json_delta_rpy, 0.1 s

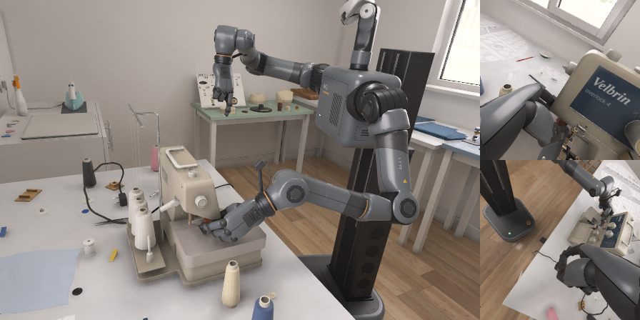R 521 -89 1073, 22 -52 -83, -16 82 -55, 0, tips 35 77 95, 30 110 121, 6 40 65, -13 38 60. L 571 398 864, 67 -53 -52, -52 -83 18, 6, tips 16 -30 123, 25 -60 125, 6 -45 64, -14 -43 57. Base. Camera 605 1051 1312, -14 -91 -38, -99 12 6

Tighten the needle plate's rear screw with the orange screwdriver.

{"left": {"position": {"x": -0.1, "y": -0.2, "z": -1.8}, "rotation": {"roll": 0.2, "pitch": 0.1, "yaw": -0.2}, "grip": 0.00}}
